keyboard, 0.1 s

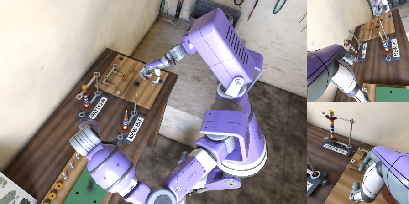R 109 1024 930, -12 93 -36, -95 0 31, 17, tips 17 24 107, 17 69 108, 6 44 74, -10 40 66. L -107 890 484, 0 100 0, 15 0 -99, 96, tips 15 12 123, 21 -106 124, 4 -106 125, -13 -107 122. Base. Camera 1156, 10 78 61, 99 -13 0

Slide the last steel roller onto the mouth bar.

R> d7 f15 w16
